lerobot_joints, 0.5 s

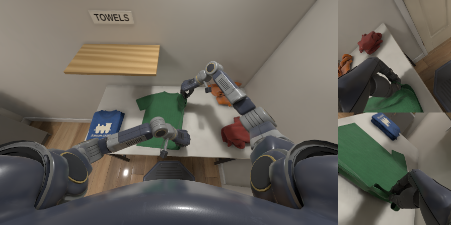R joints 29 56 -63 58 82 -77 -69, 556 -110 110, 0 0 -100, 7 100 0, 0, tips 15 43 125, 22 53 126, 3 49 126, -13 47 122, -27 49 109. L joints 40 31 -106 104 45 -60 -26, 262 -70 48, 0 0 -100, 6 100 0, 0, tips 15 -40 125, 22 -53 126, 8 -51 126, -13 -47 122, -28 -49 109. Torso joints 630. Base. Head 0 60. Camera 101 -1 695, 50 0 -87, 0 -100 0
{"right_j1.pos": 28.7, "right_j2.pos": 56.2, "right_j3.pos": -63.0, "right_j4.pos": 58.3, "right_j5.pos": 82.0, "right_j6.pos": -76.8, "right_j7.pos": -69.3, "right_grip.pos": 0, "right_thumb_x.pos": 15.4, "right_thumb_y.pos": 42.7, "right_thumb_z.pos": 124.7, "right_index_x.pos": 21.6, "right_index_y.pos": 52.8, "right_index_z.pos": 126.2, "right_middle_x.pos": 3.3, "right_middle_y.pos": 48.5, "right_middle_z.pos": 126.3, "right_ring_x.pos": -12.9, "right_ring_y.pos": 47.3, "right_ring_z.pos": 121.9, "right_little_x.pos": -27.1, "right_little_y.pos": 49.1, "right_little_z.pos": 109.3, "left_j1.pos": 39.9, "left_j2.pos": 31.2, "left_j3.pos": -105.5, "left_j4.pos": 104.0, "left_j5.pos": 45.4, "left_j6.pos": -60.2, "left_j7.pos": -26.4, "left_grip.pos": 0, "left_thumb_x.pos": 15.4, "left_thumb_y.pos": -39.6, "left_thumb_z.pos": 125.0, "left_index_x.pos": 21.6, "left_index_y.pos": -52.7, "left_index_z.pos": 126.4, "left_middle_x.pos": 8.3, "left_middle_y.pos": -51.1, "left_middle_z.pos": 125.9, "left_ring_x.pos": -12.6, "left_ring_y.pos": -47.2, "left_ring_z.pos": 121.8, "left_little_x.pos": -27.8, "left_little_y.pos": -49.2, "left_little_z.pos": 109.1, "t1.pos": 630.5, "forward.pos": 0.0, "left.pos": 0.0, "turn_left.pos": 0.0, "pan.pos": -0.1, "tilt.pos": 59.9}

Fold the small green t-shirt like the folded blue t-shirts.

{"right_j1.pos": 32.7, "right_j2.pos": 54.4, "right_j3.pos": -62.6, "right_j4.pos": 56.6, "right_j5.pos": 81.1, "right_j6.pos": -77.6, "right_j7.pos": -73.9, "right_grip.pos": 0, "right_thumb_x.pos": 21.0, "right_thumb_y.pos": 85.3, "right_thumb_z.pos": 98.4, "right_index_x.pos": 18.5, "right_index_y.pos": 27.6, "right_index_z.pos": 113.0, "right_middle_x.pos": 5.5, "right_middle_y.pos": 34.7, "right_middle_z.pos": 118.1, "right_ring_x.pos": -12.9, "right_ring_y.pos": 47.2, "right_ring_z.pos": 121.9, "right_little_x.pos": -27.0, "right_little_y.pos": 49.1, "right_little_z.pos": 109.3, "left_j1.pos": 34.8, "left_j2.pos": 30.0, "left_j3.pos": -102.6, "left_j4.pos": 100.3, "left_j5.pos": 45.3, "left_j6.pos": -59.0, "left_j7.pos": -27.7, "left_grip.pos": 0, "left_thumb_x.pos": 21.7, "left_thumb_y.pos": -83.6, "left_thumb_z.pos": 98.5, "left_index_x.pos": 18.7, "left_index_y.pos": -25.8, "left_index_z.pos": 113.1, "left_middle_x.pos": 5.5, "left_middle_y.pos": -39.1, "left_middle_z.pos": 119.1, "left_ring_x.pos": -12.6, "left_ring_y.pos": -47.4, "left_ring_z.pos": 121.8, "left_little_x.pos": -27.8, "left_little_y.pos": -49.9, "left_little_z.pos": 109.1, "t1.pos": 630.5, "forward.pos": 0.0, "left.pos": 0.0, "turn_left.pos": 0.0, "pan.pos": -0.2, "tilt.pos": 59.8}
